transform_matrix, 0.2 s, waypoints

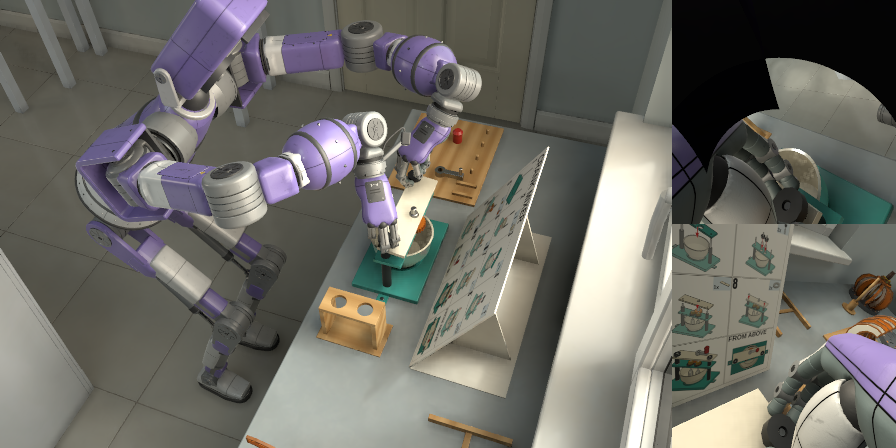R 572 -92 170, 0 0 -100, 52 -85 0, 26, tips 16 25 123, 26 65 125, 6 67 126, -10 41 57. L 571 92 170, 1 0 -100, 48 88 1, 26, tips 17 -26 124, 24 -67 126, 7 -67 125, -10 -41 58. Base. Camera 930 -969 1287, -31 59 -75, 92 38 -8
right matrix: 0.852 0.523 -0.001 0.572 0.523 -0.852 0.004 -0.092 0.002 -0.004 -1.000 0.170; gripper: 0.026; thumb: 0.016 0.025 0.123; index: 0.026 0.065 0.125; middle: 0.006 0.067 0.126; ring: -0.010 0.041 0.057
left matrix: -0.877 0.481 0.007 0.571 0.481 0.877 0.003 0.092 -0.004 0.006 -1.000 0.170; gripper: 0.026; thumb: 0.017 -0.026 0.124; index: 0.024 -0.067 0.126; middle: 0.007 -0.067 0.125; ring: -0.010 -0.041 0.058
base: 0.000 0.000 0.000

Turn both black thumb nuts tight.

right matrix: 0.507 0.862 -0.002 0.570 0.862 -0.507 0.003 -0.092 0.002 -0.004 -1.000 0.170; gripper: 0.037; thumb: 0.015 0.021 0.124; index: 0.025 0.073 0.125; middle: 0.006 0.075 0.125; ring: -0.010 0.040 0.062
left matrix: -1.000 0.004 0.004 0.571 0.004 1.000 0.006 0.092 -0.004 0.006 -1.000 0.170; gripper: 0.038; thumb: 0.016 -0.021 0.124; index: 0.023 -0.076 0.125; middle: 0.007 -0.074 0.125; ring: -0.010 -0.040 0.063
